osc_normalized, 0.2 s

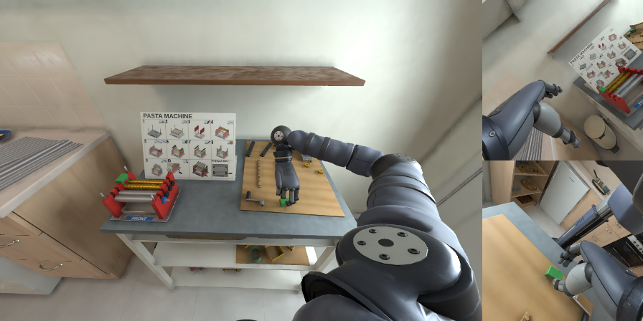R 351 -401 66, 0 0 -100, -91 41 0, 33, tips 15 23 124, 23 71 125, 7 71 125, -10 40 66, -22 39 59. L 693 321 312, 24 -29 -93, -59 72 -38, 96, tips 15 12 123, 21 -106 124, 4 -106 125, -13 -107 122, -28 -104 102. Base. Head -33 39. Camera 122 -47 546, 65 -43 -63, -55 -84 0

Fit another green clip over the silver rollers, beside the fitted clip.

[0.012, 0.006, -0.082, 0.000, 0.000, 0.000, 0.44, -0.001, 0.026, 0.000, 0.000, -0.025, 0.000, 0.000, -0.023, 0.000, 0.000, 0.000, 0.000, 0.000, 0.000, 0.000, 0.000, 0.000, 0.000, 0.000, 0.000, 0.000, -1.00, 0.000, 0.000, 0.000, 0.000, 0.000, 0.000, 0.000, 0.000, 0.000, 0.000, 0.000, 0.000, 0.000, 0.000, 0.000, 0.000, 0.000, 0.000, 0.000, 0.000]
